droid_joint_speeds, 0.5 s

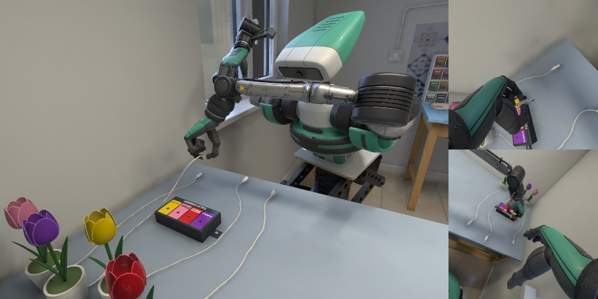R joints 145 64 -64 126 111 -102 53, 366 -163 296, 0 0 -100, 96 29 0, 96, tips 15 -12 123, 21 106 124, 4 106 125, -13 107 122, -28 104 102. L joints 134 24 -99 88 99 -64 10, 589 -25 130, 5 19 -98, -59 80 12, 1, tips 18 -35 105, 19 -57 107, 6 -45 62, -10 -42 56, -22 -42 51. Torso joints 104. Base. Camera 862 532 420, -48 -79 -38, -84 54 -6

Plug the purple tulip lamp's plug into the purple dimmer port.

[-0.01, 0.01, -0.01, 0.01, -0.01, 0.01, 0.00, 0.00, 0.000, 0.000, 0.000, 0.000, 0.000, 0.000, 0.000, 0.000, 0.000, 0.000, 0.000, 0.000, 0.000, 0.000, 0.000, 0.26, -0.04, -0.22, 0.00, -0.45, -0.12, 0.10, 1.00, 0.000, 0.000, 0.000, 0.000, 0.000, 0.000, 0.000, 0.000, 0.000, 0.000, 0.000, 0.000, 0.000, 0.000, 0.000, 0.004, 0.000, 0.000, 0.000]
